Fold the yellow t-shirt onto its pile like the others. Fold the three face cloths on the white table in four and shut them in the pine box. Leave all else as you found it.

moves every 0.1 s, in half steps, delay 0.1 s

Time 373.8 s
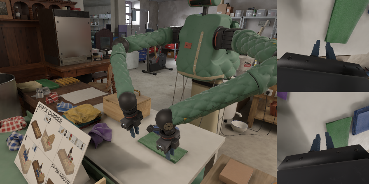C520 R499638458518597518568474569018e474535565 L539642422518597518568474569020e642528421

hold
hold
L500496504
R496494506498500500510 L502494504500496500520
R480482512496500502500 L508490506496482500500
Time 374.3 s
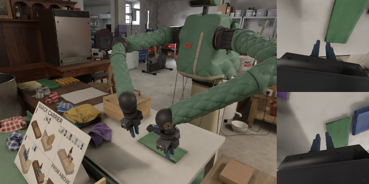C520 R499638458518597518568474569018e474535565 L539642422518597518568474569020e642528421

R466472521496502504500 L512486508494470500500e506500500
R460468523496502506500 L512484508494466500500e508498500
R460470523494502506500 L512486508494466502500e510500500
R460470523494502506500 L514488508494466502500e510502498
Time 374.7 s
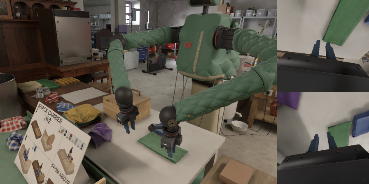C520 R492633462515598515570479569028e470530570 L541640423513597518551478583030e646526421

R460468523494502506500e488490514 L514486506494466500500e510502498
R462470523496502504500 L512486506494466500500e510504500
R462466521496502506500 L510482506494466502500e508498500
R462472525496502506500 L514488508494466500500e508502500
